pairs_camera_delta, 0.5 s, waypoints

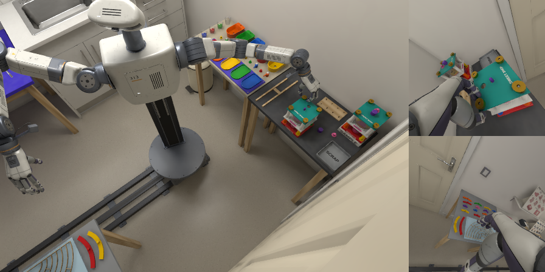R -621 149 950, 6 47 88, 30 83 -46, 96, tips 15 -12 123, 21 106 124, 4 106 125, -13 107 122, -28 104 102. L 533 -209 1335, 6 46 89, -72 -59 35, 32, tips 15 -23 124, 24 -71 125, 7 -70 125, -10 -40 62, -22 -39 57. Base. Camera 1276, -6 -47 -88

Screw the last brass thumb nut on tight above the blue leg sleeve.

R: position x=+0 y=+0 z=+0 | L: position x=-2 y=+0 z=+0 rotation rx=-3.8 ry=-26.1 rz=-50.0 grip=-3 thumb thumb_x=+0 thumb_y=-3 thumb_z=+0 index index_x=+0 index_y=+3 index_z=+0 middle middle_x=+0 middle_y=+2 middle_z=+0 ring ring_x=+0 ring_y=+0 ring_z=+4 little little_x=+0 little_y=+0 little_z=+3 | base forward=+0 left=+0 turn_left=+0.0
